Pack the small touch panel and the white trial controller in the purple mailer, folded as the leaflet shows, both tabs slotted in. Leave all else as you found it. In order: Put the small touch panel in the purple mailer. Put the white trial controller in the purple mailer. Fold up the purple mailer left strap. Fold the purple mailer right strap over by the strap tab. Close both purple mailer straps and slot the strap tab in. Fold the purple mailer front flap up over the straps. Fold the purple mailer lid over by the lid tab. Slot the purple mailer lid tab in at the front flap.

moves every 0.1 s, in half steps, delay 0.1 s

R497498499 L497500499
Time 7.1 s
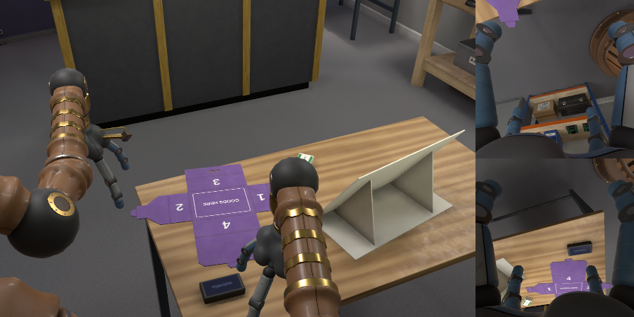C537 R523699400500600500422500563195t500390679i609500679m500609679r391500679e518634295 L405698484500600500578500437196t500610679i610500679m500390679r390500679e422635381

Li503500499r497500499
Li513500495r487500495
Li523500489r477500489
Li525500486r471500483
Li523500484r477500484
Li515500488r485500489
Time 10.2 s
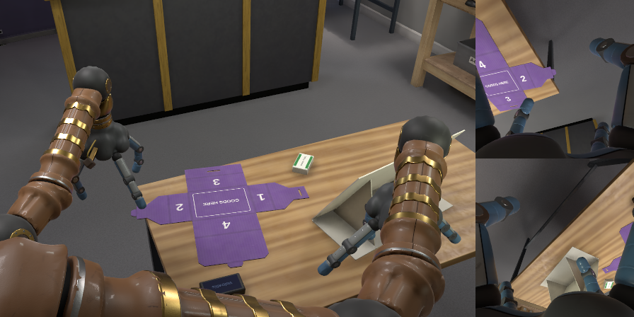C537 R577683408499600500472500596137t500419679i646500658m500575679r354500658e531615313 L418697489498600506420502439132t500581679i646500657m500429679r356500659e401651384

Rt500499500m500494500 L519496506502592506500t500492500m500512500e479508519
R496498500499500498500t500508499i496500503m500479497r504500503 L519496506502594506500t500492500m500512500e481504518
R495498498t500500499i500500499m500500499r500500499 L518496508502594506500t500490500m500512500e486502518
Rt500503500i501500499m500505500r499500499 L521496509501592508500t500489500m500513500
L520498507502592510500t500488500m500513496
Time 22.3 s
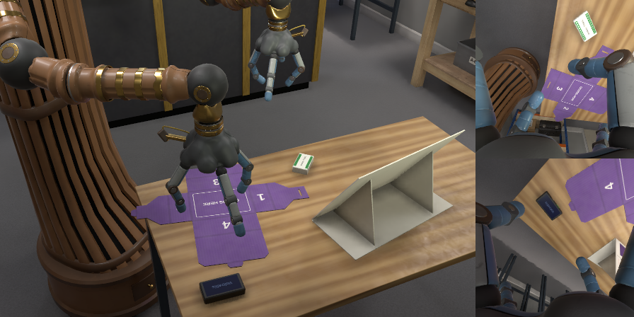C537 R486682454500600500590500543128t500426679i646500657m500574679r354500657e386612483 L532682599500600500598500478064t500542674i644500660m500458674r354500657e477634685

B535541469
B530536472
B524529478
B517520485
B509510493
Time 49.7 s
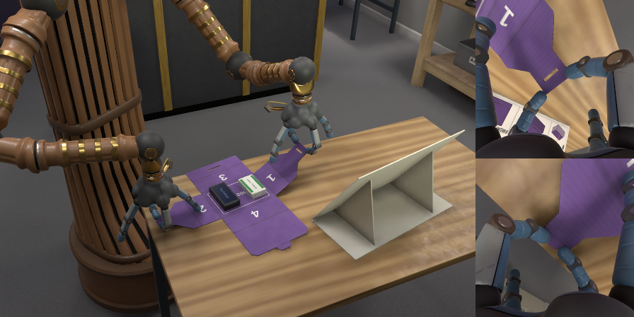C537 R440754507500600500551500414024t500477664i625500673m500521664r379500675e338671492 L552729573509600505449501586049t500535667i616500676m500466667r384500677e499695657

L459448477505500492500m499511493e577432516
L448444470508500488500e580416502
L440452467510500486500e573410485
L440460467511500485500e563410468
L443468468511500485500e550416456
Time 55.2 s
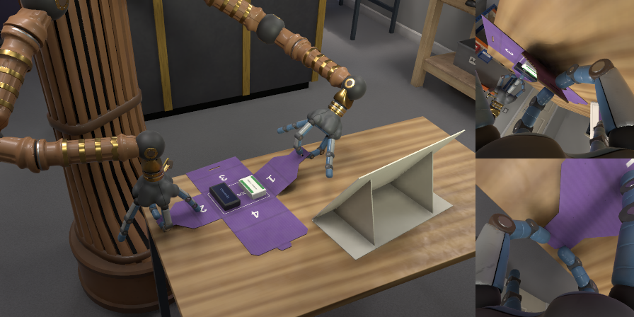C537 R441754507500600500551500414024t500477664i624500674m500521664r379500675e338671492 L552739574440573466563569536009t500515663i646500658m500486663r358500661e528667676

Lt500495500m500505500
Lt500495500m500505499
Lt500499499m500502498
Lt500494494i496500503m500511491r498500498
Lt500489489i493500506m500519483r502500501
Lt500486487i492500506m500523479r505500504
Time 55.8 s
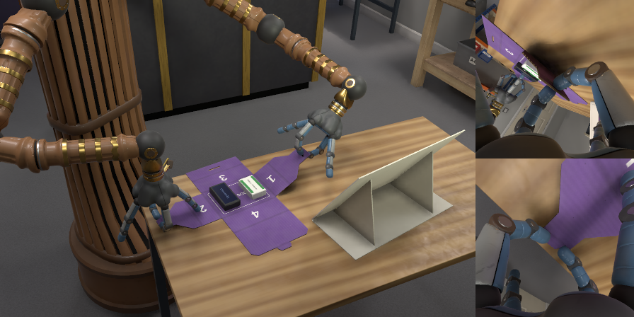C537 R441754507500600500551500414024t500477664i624500674m500521664r379500675e338671492 L552739574440573466563569536001t500510663i645500658m500490663r359500662e528667676

Li492500506m500521481r506500505
Lt500486489i492500506m500520483r505500503
Li492500505r503500502
Li492500505r503500502
L499496503501500497500i492500505r506500504
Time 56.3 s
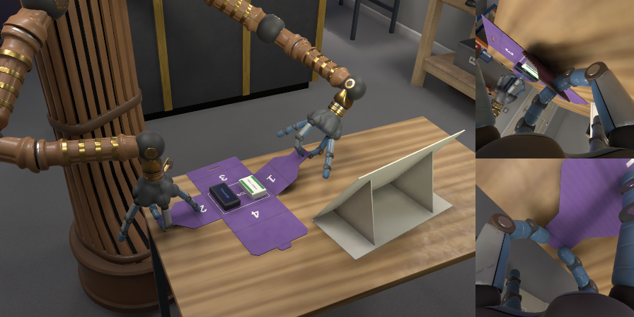C537 R441754508500600500551500414024t500477664i624500674m500521664r379500675e338671492 L552739573440573466563569536000t500509661i633500667m500492661r369500669e528667676

L494486500508500486500i492500505
L489476498514500474500i492500504r504500502
L483468494519500465500i492500504e521464526
L476462488523500459500i493500504r501500501
L468458484525500454500t500486488r504500502
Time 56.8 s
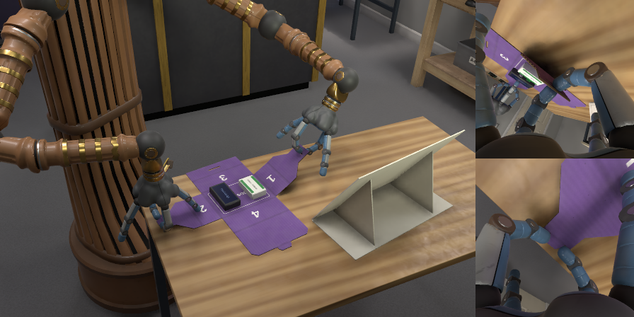C537 R441754508500600500551500414024t500477664i624500674m500521664r379500675e338672492 L550735573453584473573554542000t500509662i621500674m500492661r375500673e530663681

L462458480527500451500t500486487i496500502r503500502
L455464476528500451500r499500499
L450470474530502450500r500499500
L441478469532502449500
L433486463532500449500m500519485r502500501e503446373
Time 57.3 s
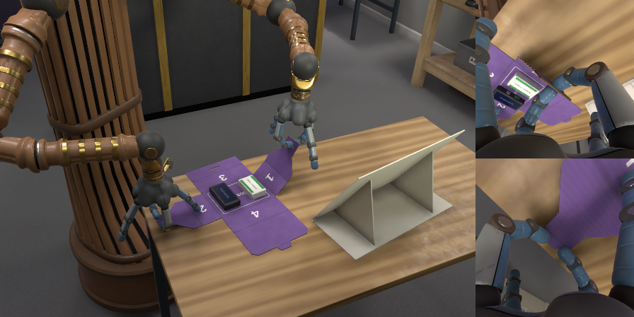C537 R441754507500600500551500414024t500477664i624500674m500521664r379500675e338672492 L542726568496600497587505549000t500510662i615500677m500492660r376500674e537648674

L428498461531500452500
L428506461528500455500
L431518464523500459500
L437526468523502464500r501500500e447490366
L443534474520502469500e444474369
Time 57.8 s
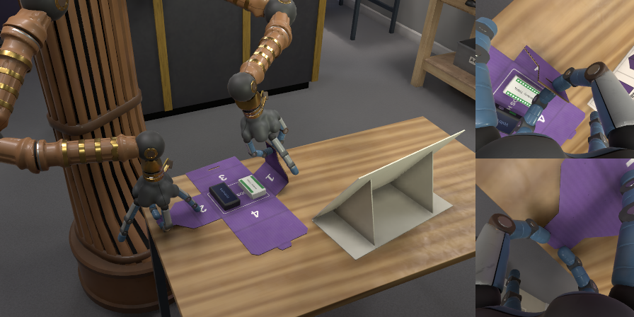C537 R441754507500600500552500414024t500477664i624500674m500521664r379500675e338672492 L525725558539590521578456545000t500509661i615500677m500492661r378500675e532640640

R499498503 L451538478515500473500e440474380
R501486502501500497500 L463536482511500479500t500487490r503500501e445494412
R503472501503502492500 L475526490508500488500t500491493m500516488e459512447
R503462503507502489500 L497502503497500508500t500497498m500506496r501500500e505502507
R507454506510500486500 L522476518486500525500t500501500m500500499r498500499
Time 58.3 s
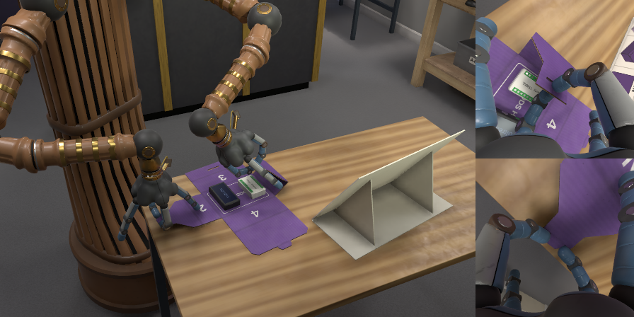C537 R441752507503600502551500414024t500477664i622500675m500521664r379500675e336671492 L515733552558575533565434537000t500508660i615500677m500492662r381500676e518636614

R510450509511500483500 L543460529478500538500t500502500m500499499e576458604
R512450510511500483500 L551458534473500547500t500502500m500499499e579458630
R516450513510500481500 L558464536472500549500t500502500m500498499
R520446514511500479500 L564472538470500552500t500506500i506500497m500494499r495500498
R526444518513500478500 L561482537473500547500t500514501i518500491m500487500r486500492
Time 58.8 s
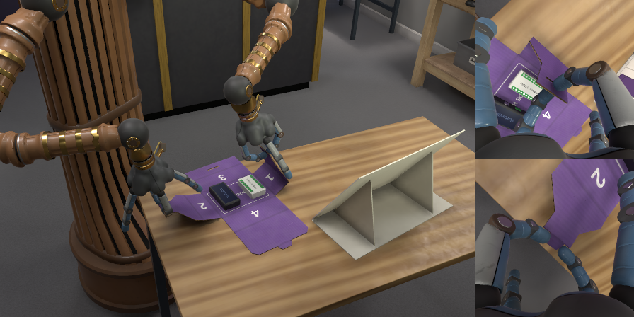C537 R444739509518598511551500414024t500477664i621500675m500521664r379500675e327671495 L524726558529594517582467546002t500511661i615500677m500489662r379500675e535629641

R532444522515500477500e488508513 L555488533476500539500t500510502i521500489m500491501r484500490
R537448524517500477500 L536478523481500529500t500505502i519500488r486500490
R541452525516500475500 L518456513486500520500t500505501i512500491m500494501r488500490
R545458530514500475500 L526452518486500525500t500510501i508500493m500489501r491500492
R547462534514500475500 L556464534480500533500t500511500i507500494m500488500r493500494
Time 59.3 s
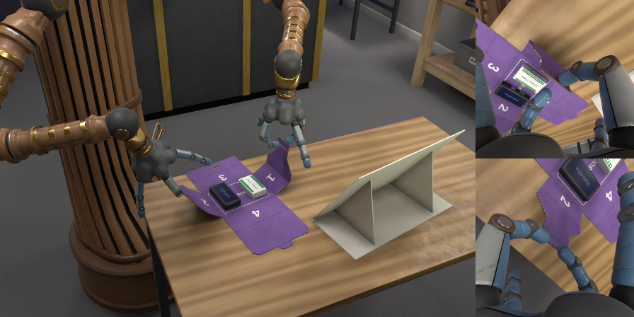C537 R454724515539589523551500414024t500477664i621500675m500521663r379500675e323674499 L535720564497600498587503549024t500523663i638500664m500479662r361500663e541633668

R552468536514500475500 L580488549477498541500t500507500m500491500e492540576
R554474535513500478500t500509493m501488492 L590510556476498543500i503500497e486550559
R551484534514500480500 L573536545474500544500e477570530
R546490532512500481500 L545560528471500547500i501500499e470584499
R542496527510500481500 L509578507473500547500
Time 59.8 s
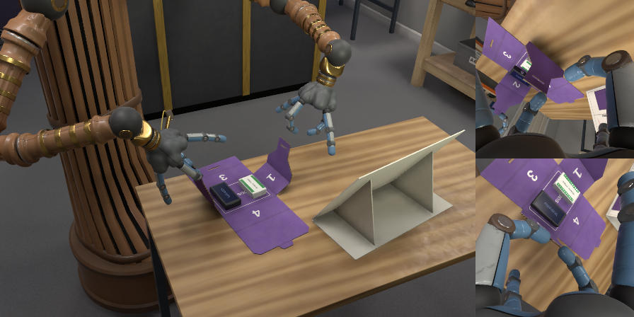C537 R469716524556576534551500414024t500477663i621500675m501521663r379500675e327683505 L552718574462590478578544544047t500533663i645500658m500467663r354500657e538644685

R540500526510500481500 L482588492475500541500
R534504521509500484500 L468582484480498533500
R529506519507500489500 L469568486486498525500
R519506512503500492500 L479542491491500516500
hold
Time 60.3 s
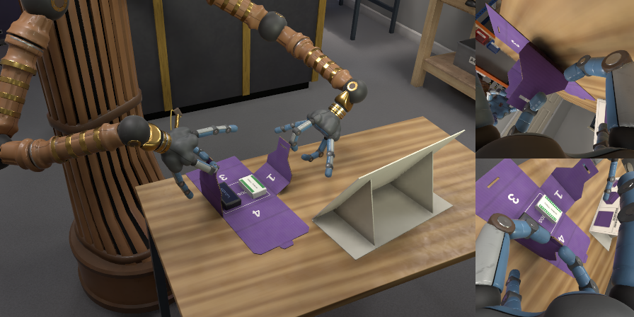C537 R480714531566564540552500414024t500476663i621500675m501521663r379500675e332691512 L549738572433563462555577531047t500533663i646500657m500467663r354500657e529665674

hold
Rm498488492 L498498501
hold
hold
R498504501
